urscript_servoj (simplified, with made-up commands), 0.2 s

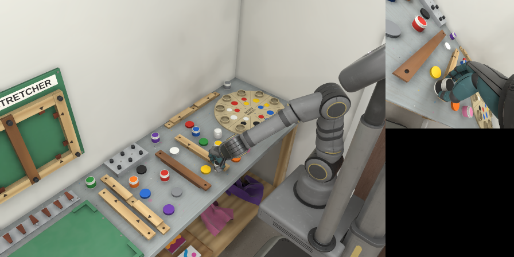R joints -5 2 43 126 -50 51 86, 367 194 61, -3 -17 -98, 99 -16 0, 29, tips 13 18 104, 18 60 105, 3 60 105. Torso joints 495. Base. Camera -206 893 1019, 54 -53 -65, -71 -70 -1
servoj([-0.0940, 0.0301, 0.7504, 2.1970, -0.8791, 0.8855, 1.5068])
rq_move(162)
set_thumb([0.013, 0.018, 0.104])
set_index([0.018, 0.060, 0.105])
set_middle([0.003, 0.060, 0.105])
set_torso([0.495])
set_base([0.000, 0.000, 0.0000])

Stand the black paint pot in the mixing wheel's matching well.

servoj([-0.0186, -0.1110, 0.6637, 2.2338, -0.7369, 0.8949, 1.3882])
rq_move(208)
set_thumb([0.014, 0.036, 0.100])
set_index([0.017, 0.047, 0.102])
set_middle([0.003, 0.052, 0.103])
